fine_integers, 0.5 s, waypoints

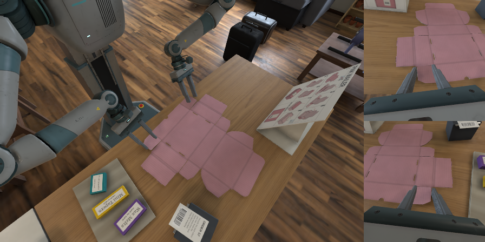R 482 -166 41, 57 13 -81, 0 -99 -16, 50. L 480 162 42, 58 -13 -81, 0 -99 16, 50. Base. Camera 785 -344 740, -31 43 -85, 79 61 2
48224,-16587,4140,-28530,734,-8999,5036,48020,16171,4198,28490,762,9012,5036,0,0,0

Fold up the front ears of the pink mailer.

48196,-15481,4164,-26757,1480,-8495,5036,47962,15104,4168,26784,1535,8519,5036,-2,-1,1
